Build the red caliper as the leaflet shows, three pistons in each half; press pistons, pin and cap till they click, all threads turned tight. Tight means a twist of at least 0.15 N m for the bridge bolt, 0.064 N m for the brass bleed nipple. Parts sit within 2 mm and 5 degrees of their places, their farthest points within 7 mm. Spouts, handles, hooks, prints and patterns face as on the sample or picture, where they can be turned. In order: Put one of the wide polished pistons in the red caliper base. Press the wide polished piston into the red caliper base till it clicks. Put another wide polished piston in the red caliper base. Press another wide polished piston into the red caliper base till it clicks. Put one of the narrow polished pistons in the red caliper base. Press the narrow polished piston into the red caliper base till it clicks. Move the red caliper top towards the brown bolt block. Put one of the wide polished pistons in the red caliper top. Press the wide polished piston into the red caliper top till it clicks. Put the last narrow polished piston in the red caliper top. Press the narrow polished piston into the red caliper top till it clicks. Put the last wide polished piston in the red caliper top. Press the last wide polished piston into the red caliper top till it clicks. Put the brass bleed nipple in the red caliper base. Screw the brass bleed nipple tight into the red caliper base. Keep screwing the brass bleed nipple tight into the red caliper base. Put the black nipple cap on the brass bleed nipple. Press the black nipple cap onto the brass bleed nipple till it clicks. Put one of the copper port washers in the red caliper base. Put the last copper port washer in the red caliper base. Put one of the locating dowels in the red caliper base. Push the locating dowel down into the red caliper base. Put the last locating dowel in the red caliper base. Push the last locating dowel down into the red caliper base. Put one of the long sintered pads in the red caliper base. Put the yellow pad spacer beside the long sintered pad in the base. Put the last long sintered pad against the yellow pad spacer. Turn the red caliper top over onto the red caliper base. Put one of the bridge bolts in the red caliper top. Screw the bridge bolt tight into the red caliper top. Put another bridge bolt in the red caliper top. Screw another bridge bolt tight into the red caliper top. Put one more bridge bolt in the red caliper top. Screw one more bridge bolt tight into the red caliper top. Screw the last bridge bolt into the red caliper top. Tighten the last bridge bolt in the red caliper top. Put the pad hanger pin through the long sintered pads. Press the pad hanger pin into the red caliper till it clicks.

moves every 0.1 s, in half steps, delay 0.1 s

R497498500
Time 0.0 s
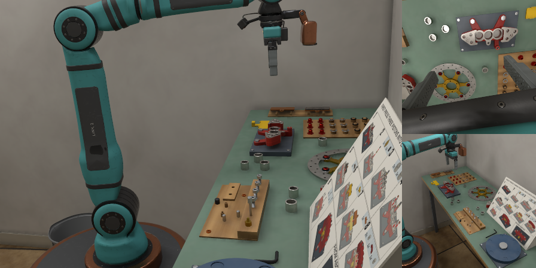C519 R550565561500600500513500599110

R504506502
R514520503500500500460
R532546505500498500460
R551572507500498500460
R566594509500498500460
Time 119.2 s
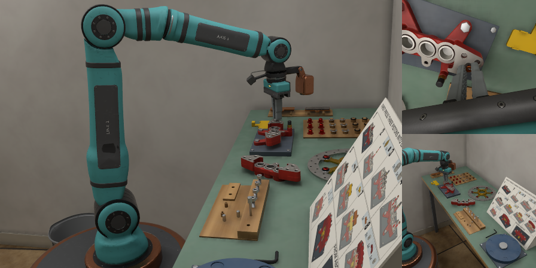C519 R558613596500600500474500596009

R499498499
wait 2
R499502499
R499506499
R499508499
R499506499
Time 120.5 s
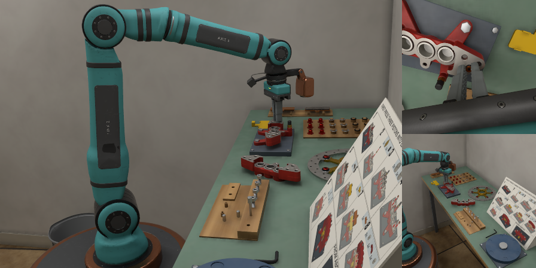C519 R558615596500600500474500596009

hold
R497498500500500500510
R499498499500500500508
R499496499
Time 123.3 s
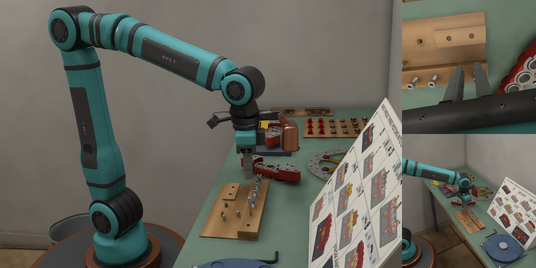C519 R520618489500600501516499599017

R455512372499514501500
R457508380499514501500
R465508403499512501500
R475504430
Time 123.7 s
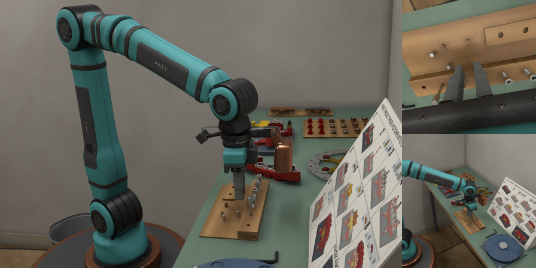C519 R513620469500600501524499597017

R485502461497504500500
hold
hold
hold
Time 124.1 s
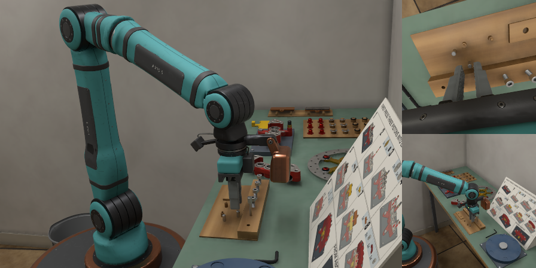C519 R511621463500600500525500597017

hold
hold
hold
R498496504
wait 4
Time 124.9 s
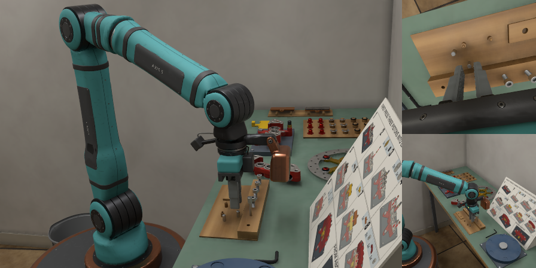C519 R511621464500600500525500597017

R499508501
R499518501
R499526501
R499524501
R499516501
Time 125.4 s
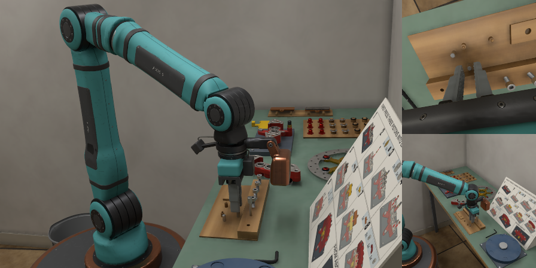C519 R511624464500600500525500597017

hold
hold
hold
R500498503500500500482
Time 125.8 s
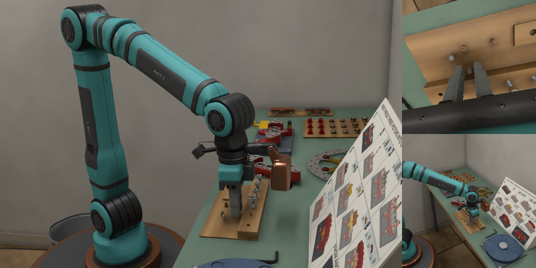C519 R511626464500600500525500597017

hold
hold
hold
R499488501
R499472501
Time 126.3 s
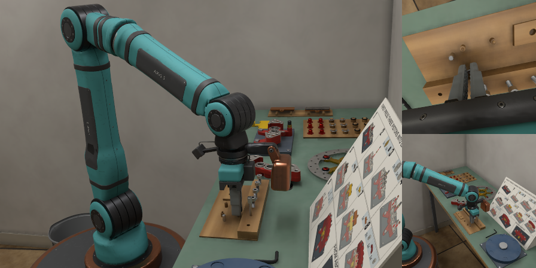C519 R511626464500600500525500597006

R502456517
R512444544500498500500
R522446578500496500500
R533460607500494500500
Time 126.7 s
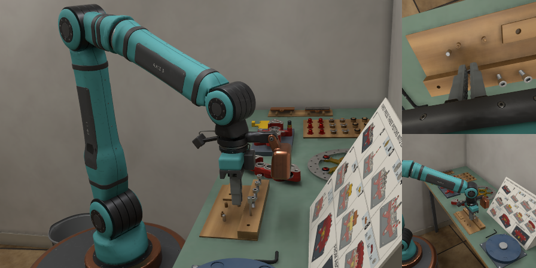C519 R513618469500600500524500597006

R538476624500494500500
R542486631501494499500
R544490635501494499500
R542490637501494499500
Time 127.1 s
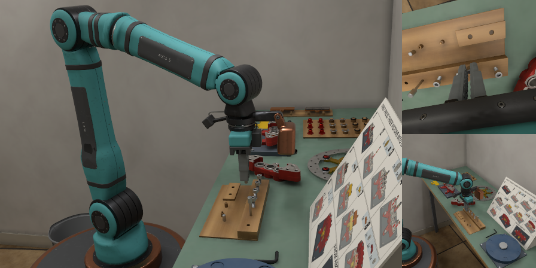C519 R520615491500600499521501598006

R542490637503494500500
R542488634503494500500
R542490634503494500500
R544490635501492499500
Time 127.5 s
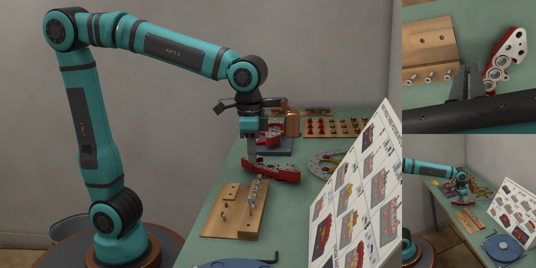C519 R528613513499600499517501599006

R544490635
R544488635501494499500
R544490635501494499500
R544490635503492500500
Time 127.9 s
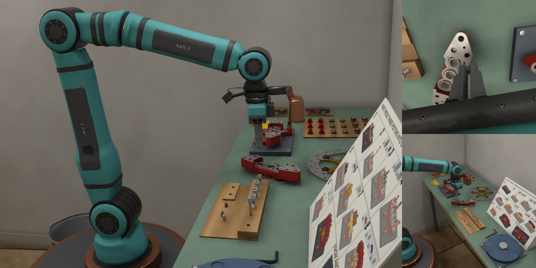C519 R535611536500600499513501599006

R542490634503492500500
R541490630503494500500
R536494613501496499500
R525502584501496499500
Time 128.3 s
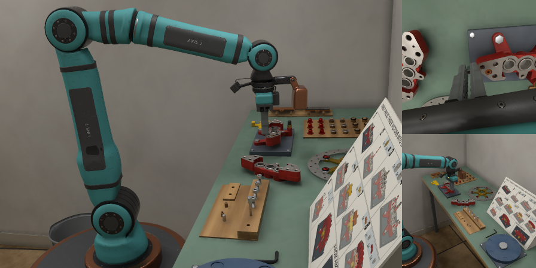C519 R543610558500600499509501600006

R516506551
R507502524
hold
hold
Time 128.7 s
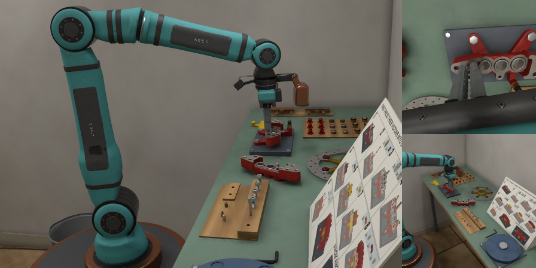C519 R545611564500600500508500600006

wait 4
R499500499
hold
hold
hold
R497502500
R496506498
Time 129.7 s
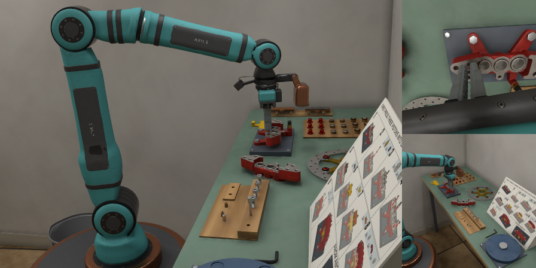C519 R545611564500600500508500600006

R496512498
R497514500
R497518500
R500518500
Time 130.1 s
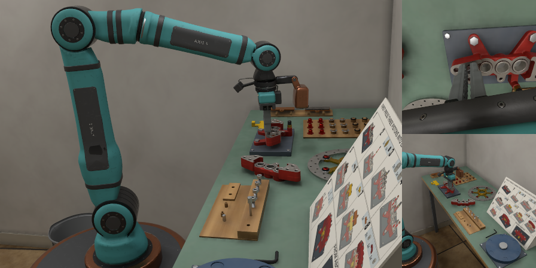C519 R545613564500600500508500600006

R499516499
hold
hold
R499506499
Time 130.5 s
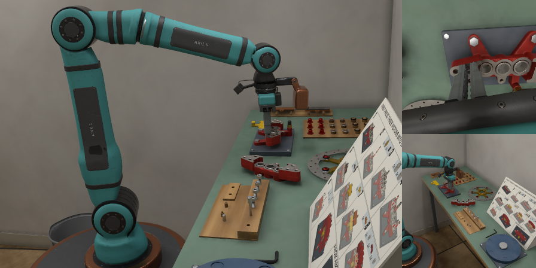C519 R545614564501600500508500600006

R499500499500500500510
R499498499500500500509
hold
hold
hold
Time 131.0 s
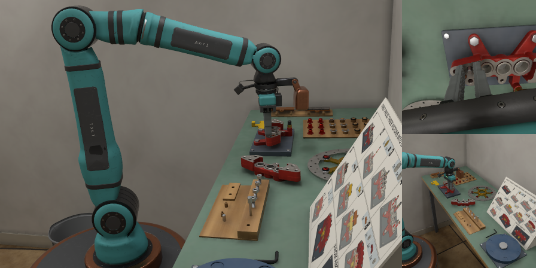C519 R545614564500600500508500600015

R497492500
R497488500
R497484500
R499484501
